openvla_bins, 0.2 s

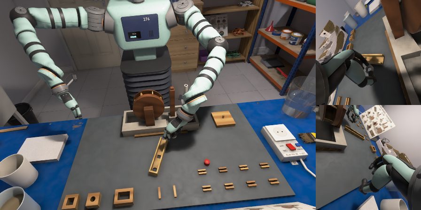R -345 47 745, 8 75 66, 63 48 -62, 21, tips 13 16 91, 14 62 91, 5 37 62. L 66 135 730, 11 69 71, 83 -46 31, 10, tips 14 -23 90, 15 -54 92, 5 -37 57. Base. Camera 650, -7 -75 -66

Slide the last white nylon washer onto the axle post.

128 128 128 128 128 128 67 128 128 128 128 128 128 128 128 128 109 115 104 108 138 128 20 128 128 128 128 128 128 128 128 128 128 128 128
